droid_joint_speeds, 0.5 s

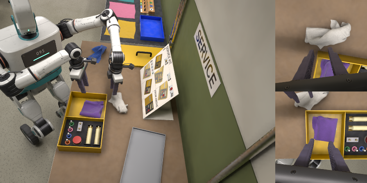R joints 109 5 -81 82 -79 97 -133, 442 56 186, 12 9 -99, 54 -84 -1, 41. L joints 124 32 -124 82 -58 80 99, 522 204 111, -1 -4 -100, 87 -49 1, 40. Torso joints 239. Base. Camera 1078 -420 1131, -34 54 -77, 75 65 13

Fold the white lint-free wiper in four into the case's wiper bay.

[0.00, 0.00, 0.00, 0.00, 0.00, 0.00, 0.00, 0.68, -0.14, 0.09, -0.03, 0.13, -0.05, -0.21, 0.49, 0.69, 0.001, 0.000, 0.000, 0.000]
